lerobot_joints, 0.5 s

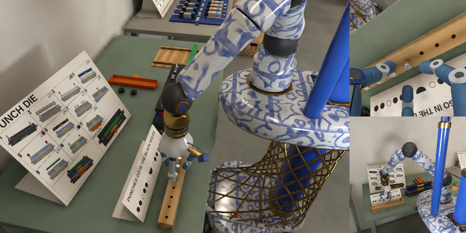R joints -80 43 -32 103 32 43 1, 325 386 910, 1 0 -100, 87 50 1, 39, tips 0 -28 147, 24 14 147, -24 14 147. Torso joints 593. Base. Camera 233 854 1530, 15 -73 -66, -98 -20 0
{"j1.pos": -79.7, "j2.pos": 43.1, "j3.pos": -31.9, "j4.pos": 103.3, "j5.pos": 31.8, "j6.pos": 42.5, "j7.pos": 1.1, "grip.pos": 28, "thumb_x.pos": 0.0, "thumb_y.pos": -27.8, "thumb_z.pos": 147.1, "index_x.pos": 23.9, "index_y.pos": 13.7, "index_z.pos": 146.8, "middle_x.pos": -24.1, "middle_y.pos": 13.7, "middle_z.pos": 146.6, "t1.pos": 592.9, "forward.pos": 0.0, "left.pos": 0.0, "turn_left.pos": 0.0}

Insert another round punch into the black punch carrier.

{"j1.pos": -79.3, "j2.pos": 45.6, "j3.pos": -31.2, "j4.pos": 103.7, "j5.pos": 34.6, "j6.pos": 40.1, "j7.pos": -1.1, "grip.pos": 16, "thumb_x.pos": 0.0, "thumb_y.pos": -17.6, "thumb_z.pos": 147.1, "index_x.pos": 16.0, "index_y.pos": 9.0, "index_z.pos": 146.9, "middle_x.pos": -17.6, "middle_y.pos": 9.7, "middle_z.pos": 146.6, "t1.pos": 593.3, "forward.pos": 0.0, "left.pos": 0.2, "turn_left.pos": 0.0}
